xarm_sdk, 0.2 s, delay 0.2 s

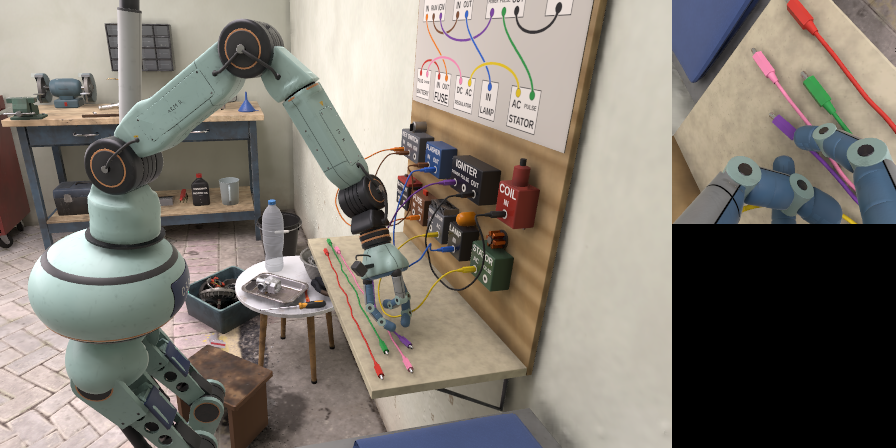R 528 -275 40, 24 -51 -83, -32 76 -56, 26, tips 0 28 103, 15 9 147, -15 8 147. Base. Camera 329 -1035 547, 9 92 -37, 100 -9 1
arm.set_servo_cartesian([528.2, -275.2, 39.6, -145.9, 1.0, -156.3])
arm.set_gripper_position(155)
arm.move_thumb(0.0, 28.4, 102.6)
arm.move_index(15.0, 8.9, 146.6)
arm.move_middle(-14.9, 8.4, 146.8)
base.move(0.0, 0.0, 0.0)

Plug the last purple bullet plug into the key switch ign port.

arm.set_servo_cartesian([536.9, -279.4, 17.6, -145.9, 0.6, -155.8])
arm.set_gripper_position(157)
arm.move_index(14.3, 8.1, 146.2)
arm.move_middle(-15.1, 8.6, 146.8)
